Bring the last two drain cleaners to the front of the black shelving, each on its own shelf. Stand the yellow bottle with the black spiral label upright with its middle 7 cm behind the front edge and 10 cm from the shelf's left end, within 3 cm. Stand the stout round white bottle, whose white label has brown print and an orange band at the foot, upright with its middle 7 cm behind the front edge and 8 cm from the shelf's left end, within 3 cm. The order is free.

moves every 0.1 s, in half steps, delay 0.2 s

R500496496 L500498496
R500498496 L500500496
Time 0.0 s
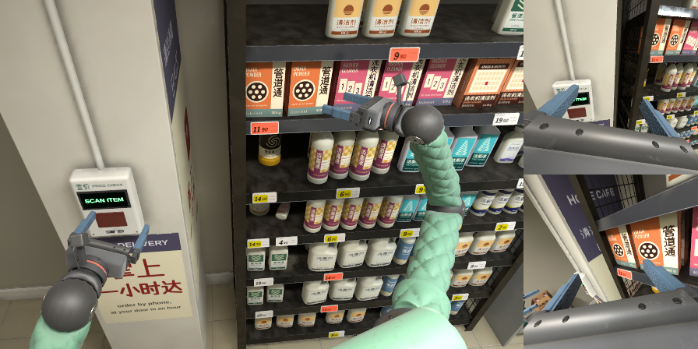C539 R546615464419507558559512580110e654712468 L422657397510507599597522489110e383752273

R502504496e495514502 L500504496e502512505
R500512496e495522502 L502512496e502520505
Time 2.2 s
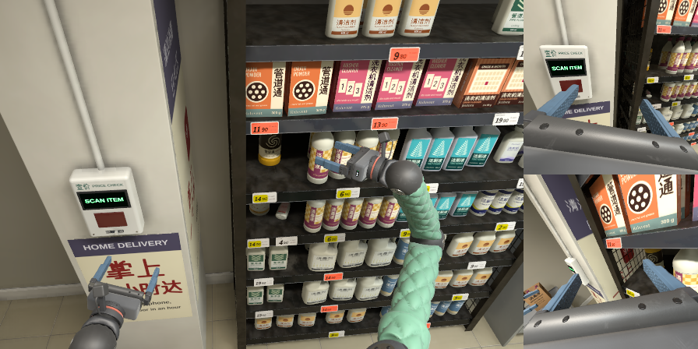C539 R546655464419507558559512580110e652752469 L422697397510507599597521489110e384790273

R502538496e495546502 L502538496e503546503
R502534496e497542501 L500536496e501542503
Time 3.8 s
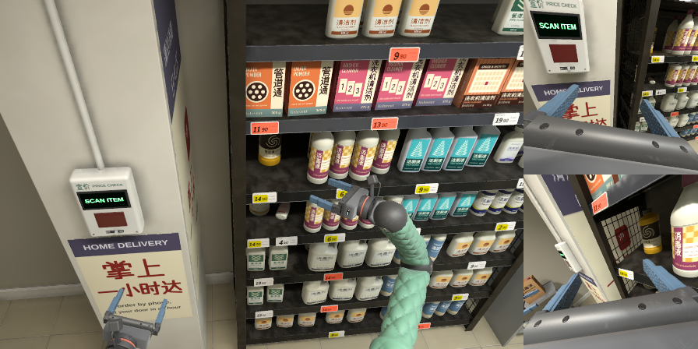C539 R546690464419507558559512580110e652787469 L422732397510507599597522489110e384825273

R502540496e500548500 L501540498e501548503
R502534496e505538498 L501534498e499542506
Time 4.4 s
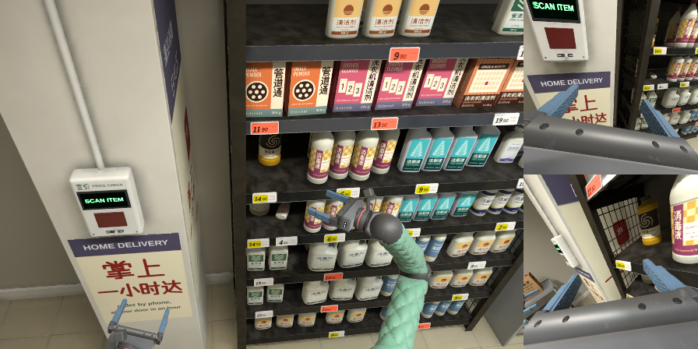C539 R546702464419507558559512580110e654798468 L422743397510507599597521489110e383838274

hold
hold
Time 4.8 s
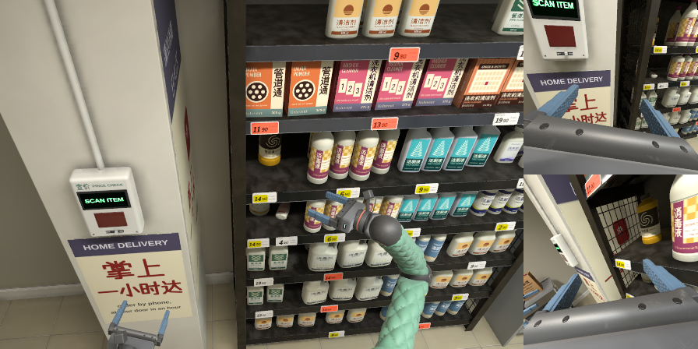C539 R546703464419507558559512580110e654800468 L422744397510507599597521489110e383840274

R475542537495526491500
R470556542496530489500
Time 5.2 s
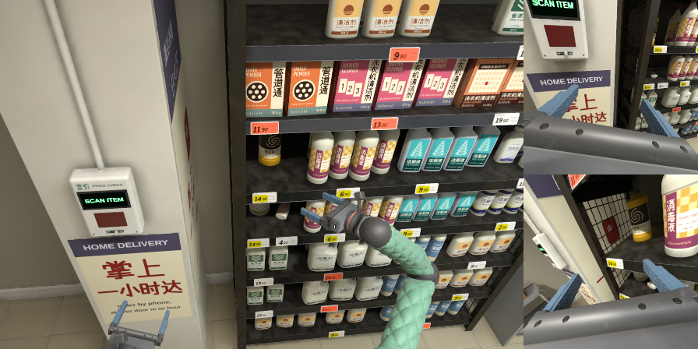C539 R542711471430513570571510569110e661793463 L422744397510507599597521489110e383840274

R475558532495526491500e570388433
R474558530495524491500e542392446
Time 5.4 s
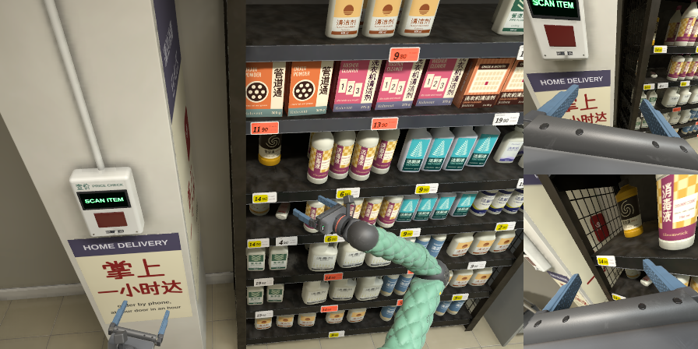C539 R539716474436515576577509563110e665790461 L422745397510507599597521489110e383840274

R472560533497522492500e516406464
R470560533497522492500e505402469
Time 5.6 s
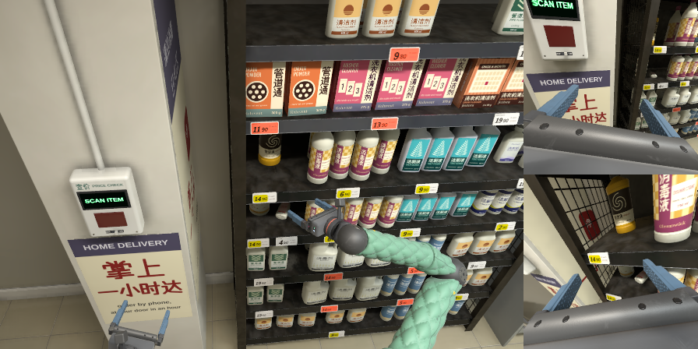C539 R537722478444518581583508556110e673777453 L422744396510507599597522489110e383840274

R473558532496520494500
R474558530496520494500
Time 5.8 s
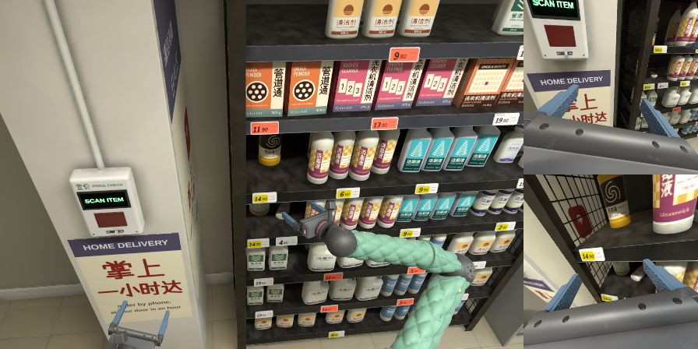C539 R532730483453521586588505547110e675763448 L422745397510507599597521489110e383840274

R473560532496518494500
R472560533497518492500
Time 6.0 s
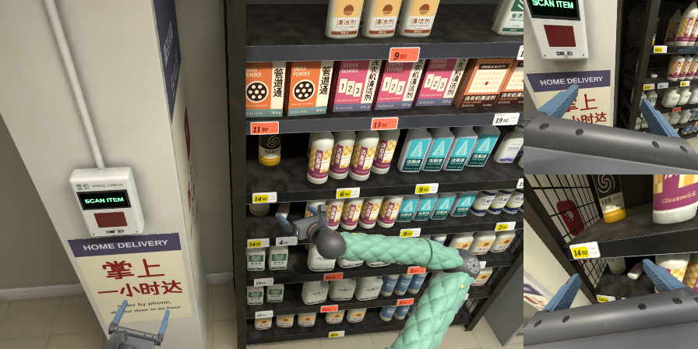C539 R530735485458523588591505542110e674759447 L422744397510507599597521489110e383840274

R470564537496518494500
R467564540498516495500
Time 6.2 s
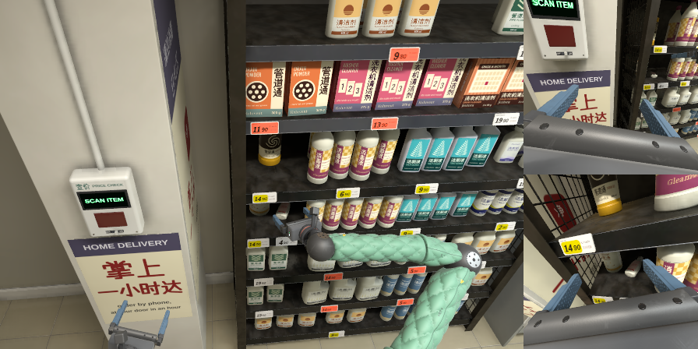C539 R527741489464525590593503536110e672750445 L422744397510507599597521489110e383840274

R462570546499510497500e438460527
R457572551499504497500e439478534
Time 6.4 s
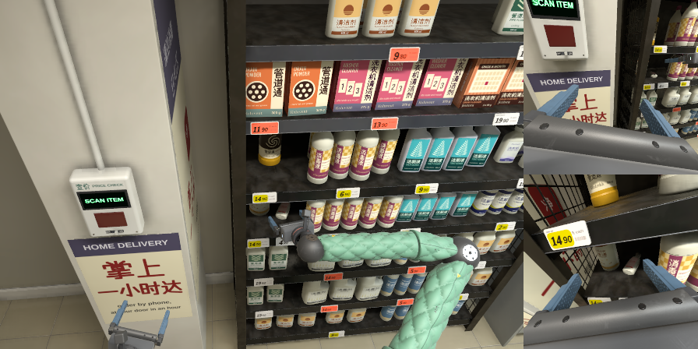C539 R524748493471527592595501530110e667742445 L422744397510507599597521489110e383840274

R455576561e437488538
R453570565500500500500e436486535
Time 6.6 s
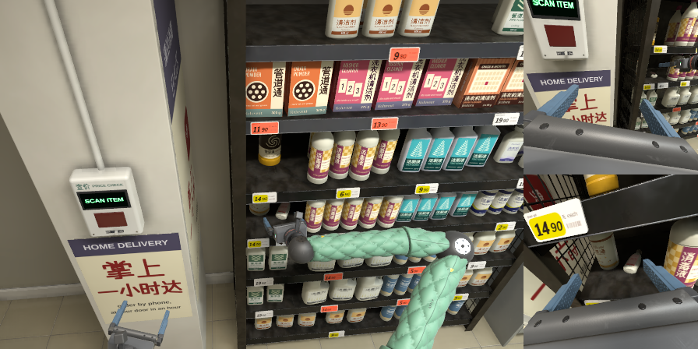C539 R520756498474527593596500527110e662738447 L422745397510507599597521489110e383840274

R458556564e440490532
R463542567e445490530
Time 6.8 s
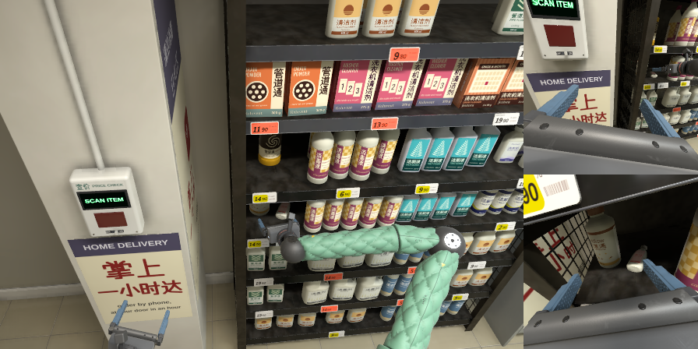C539 R514766507475528593596500526110e653736452 L422745397510507599597521489110e383840274

R475522555e457492522
R485510539e469494515
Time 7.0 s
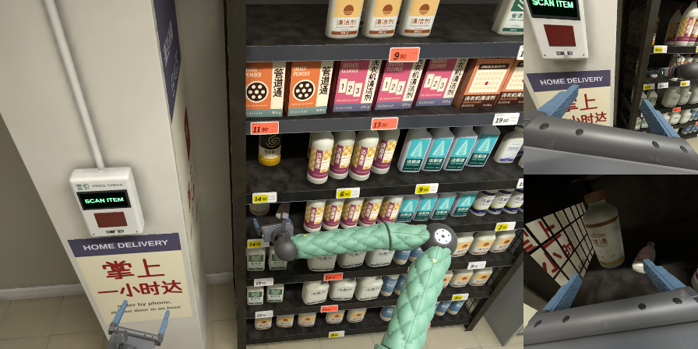C539 R510770512475528593596500526110e651736454 L422745397510507599597521489110e383840274

R494500519
hold
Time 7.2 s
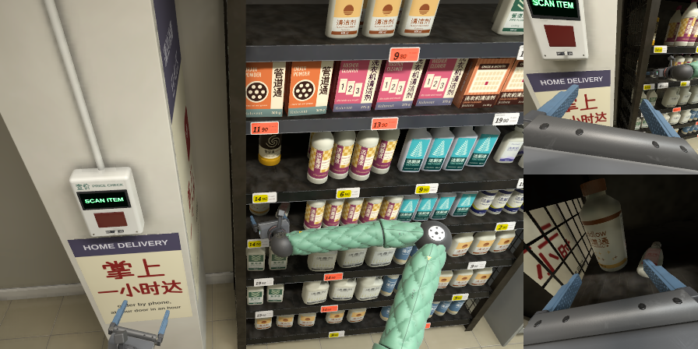C539 R508773519475528593596500526110e646735456 L422745397510507599597521489110e383839274

hold
hold
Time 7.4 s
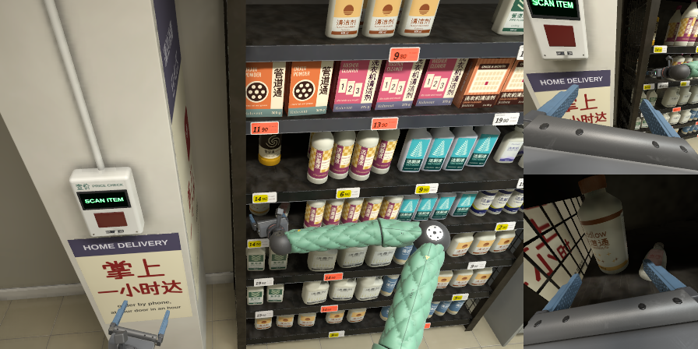C539 R507773520474528593596500527110e646735457 L422745397510507599597521489110e383839274

hold
R501496498
R502494496
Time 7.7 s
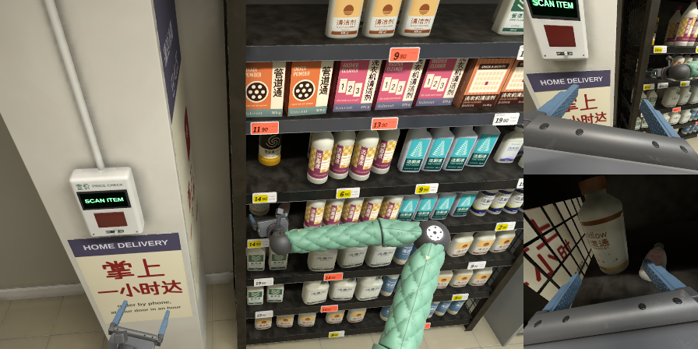C539 R507773520474528593596500527110e646735457 L422744397510507599597521489110e383839274

R502492496
hold
hold
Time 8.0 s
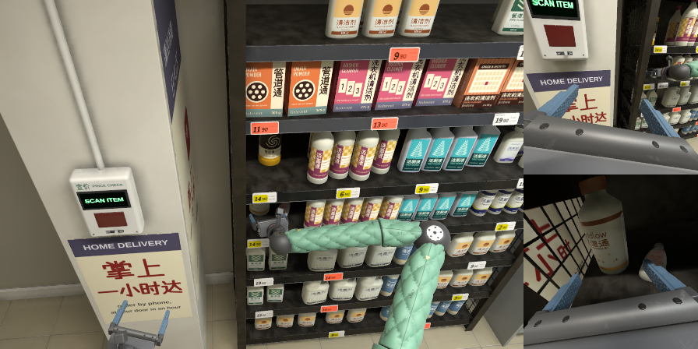C539 R507772520474528593596500527110e646735457 L422745397510507599597521489110e383839274

hold
R497498512
R494500528
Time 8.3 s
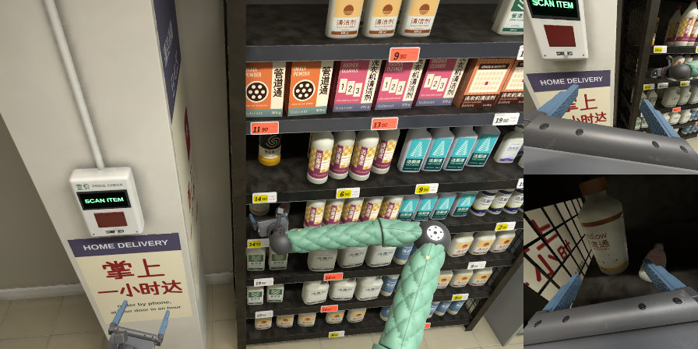C539 R507772520474528593596500527110e646735456 L422744397510507599597521489110e383839274

R490502551
R489504563
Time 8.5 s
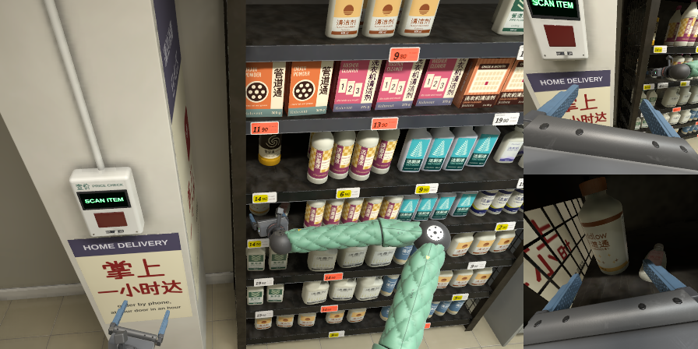C539 R507772521474528593596500527110e645735457 L422744397510507599597521489110e383839274

R487502569
R487500564
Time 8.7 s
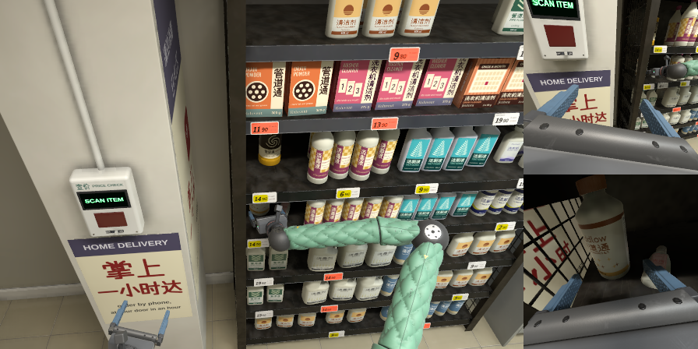C539 R506773528474528593596500527110e643734458 L422745397510507599597521489110e383839274

R486496555e462494516
R488494545e465496515
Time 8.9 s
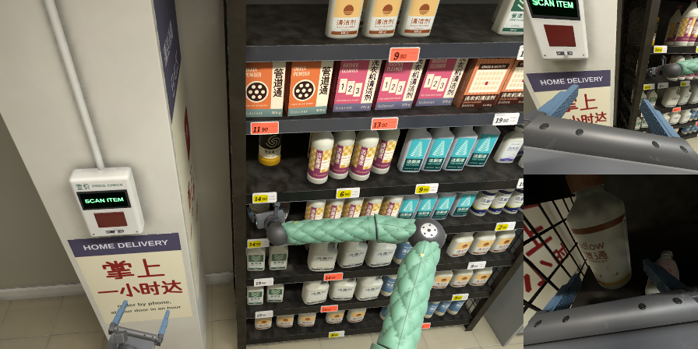C539 R504774535474528593596500527110e640734459 L422745397510507599597521489110e383839274

R491494535e468496512
R493494525
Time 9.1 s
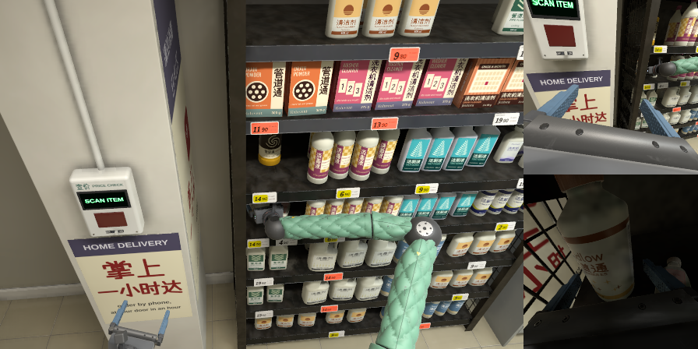C539 R503774539474528593596500527110e638733459 L422745397510507599597521489110e383839274

R497496512
R499496502
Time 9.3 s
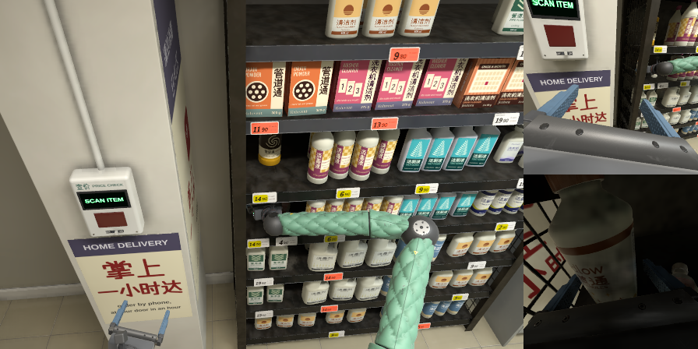C539 R502773544474528593596500527110e636733460 L422745397510507599597521489110e383839274

hold
R502496496500500500463
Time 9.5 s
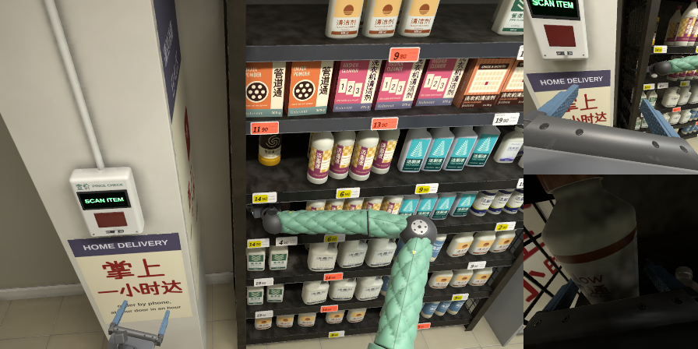C539 R501774545474528593596500527110e636733461 L422745397510507599597521489110e383839274

hold
hold
hold
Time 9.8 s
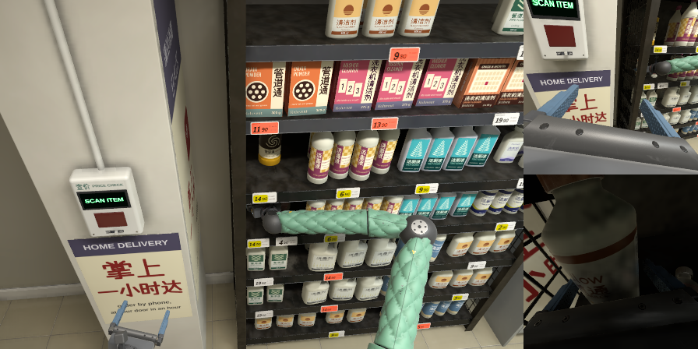C539 R501774545474528593596500527102e636733461 L422744397510507599597521489110e383839274

hold
R501494498
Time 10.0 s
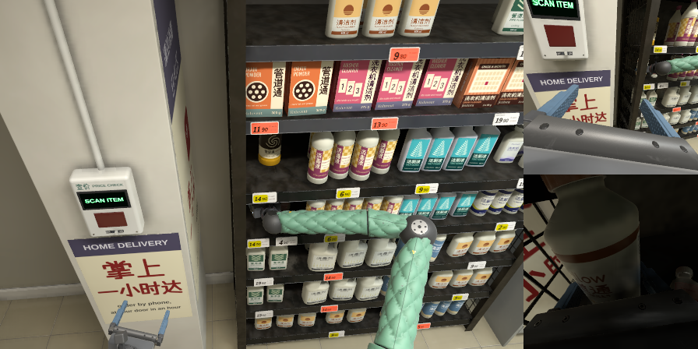C539 R501774545474528593596500527084e636733461 L422745397510507599597521489110e383839274

hold
hold
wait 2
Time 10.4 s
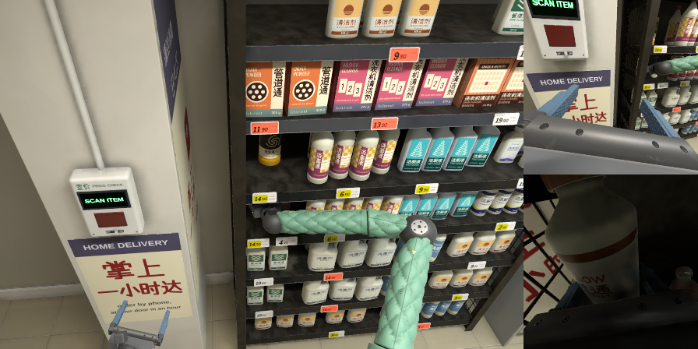C539 R501774545474528593596500527082e636733461 L422745397510507599597521489110e383839274

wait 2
R502486496
R501480492
R502480477
R504486458
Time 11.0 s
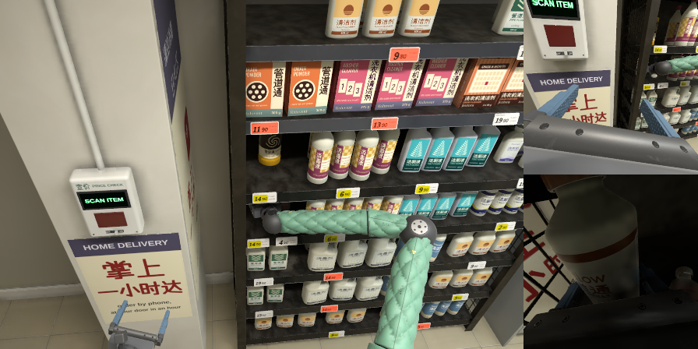C539 R501774546474528592596500527082e636733460 L422745397510507599597521489110e383839274

R506490437
R508490424
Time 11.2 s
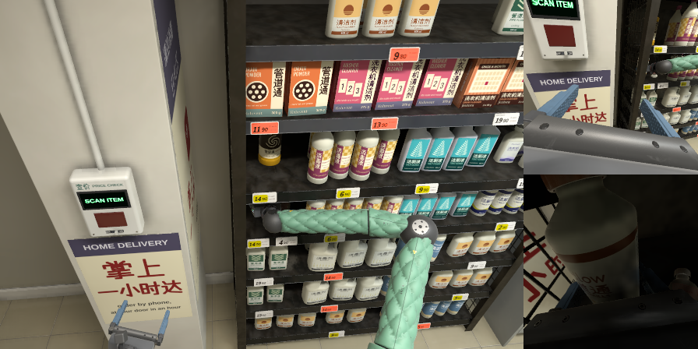C539 R502772544474528592596500527082e636732460 L422745397510507599597521489110e383839274

R506492419e502496496
R505494421e499496497
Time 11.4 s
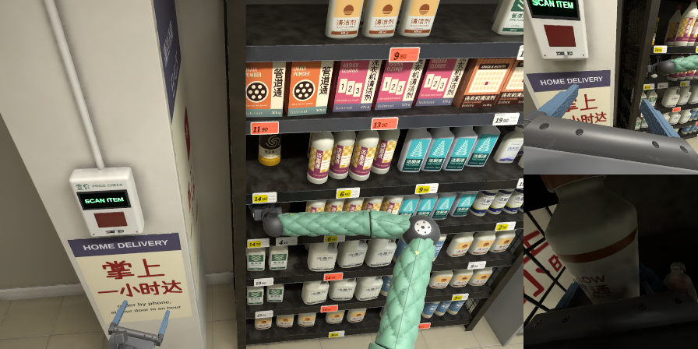C539 R502771536474528592596500527082e639732458 L422744397510507599597521489110e383839274

R504498436e494496499
R504500451
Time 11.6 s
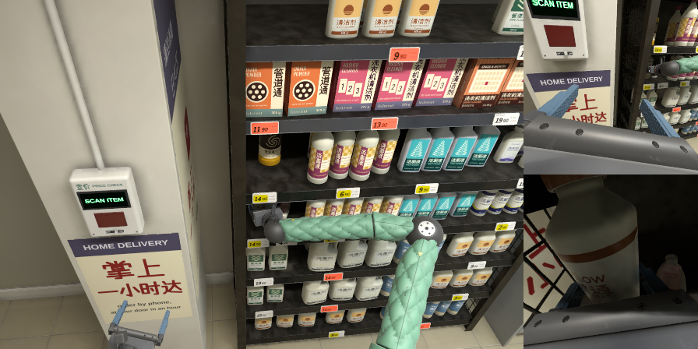C539 R503771530474528593596500527082e640732458 L422744397510507599597521489110e383839274

R502504472
R502508486
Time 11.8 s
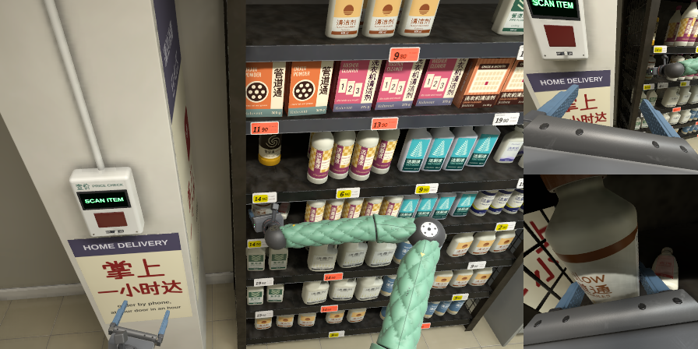C539 R503772523474528593596500527082e641732457 L422744397510507599597521489110e383839274

hold
R502498496
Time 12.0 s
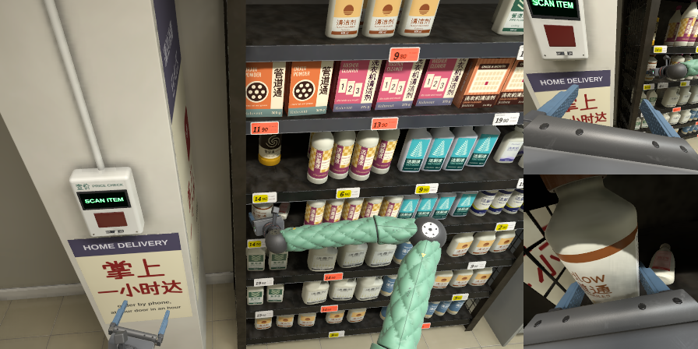C539 R503773520474528592596500527082e641732457 L422744397510507599597521489110e383839274

hold
hold
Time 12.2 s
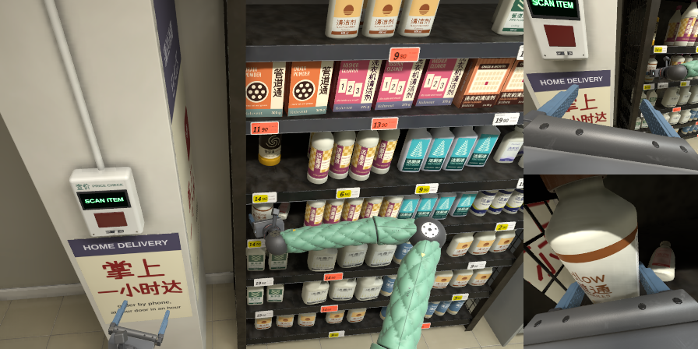C539 R504774520474528592596500527082e641732457 L422745397510507599597521489110e383839274

R499494497502500501528
hold
hold
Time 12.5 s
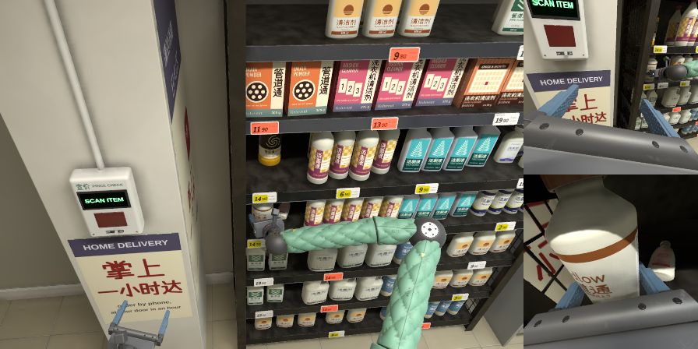C539 R504774520474528592596500527082e641732457 L422745397510507599597521489110e383839274

hold
hold
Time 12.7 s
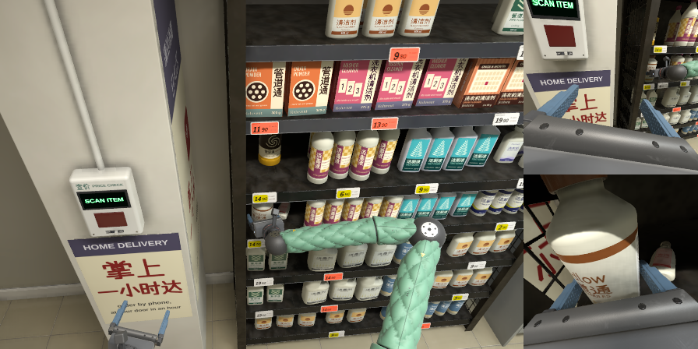C539 R503773520474527593596500527106e641732457 L422744397510507599597521489110e383839274

hold
hold
